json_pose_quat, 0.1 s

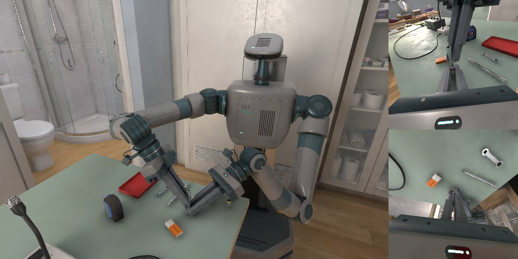R 617 -180 860, -3 53 -85, -100 -5 1, 7. L 613 -165 818, 61 -65 -45, -73 -68 0, 14. Camera 1120 13 1334, -87 -28 -41, -30 95 -1
{"right": {"position": [0.617, -0.180, 0.860], "rotation": [0.189, -0.695, 0.663, 0.205], "gripper": 0.007}, "left": {"position": [0.613, -0.165, 0.818], "rotation": [0.210, 0.781, -0.340, 0.480], "gripper": 0.014}}

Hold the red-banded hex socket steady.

{"right": {"position": [0.618, -0.180, 0.860], "rotation": [0.190, -0.695, 0.663, 0.205], "gripper": 0.000}, "left": {"position": [0.613, -0.165, 0.817], "rotation": [0.210, 0.782, -0.340, 0.479], "gripper": 0.000}}
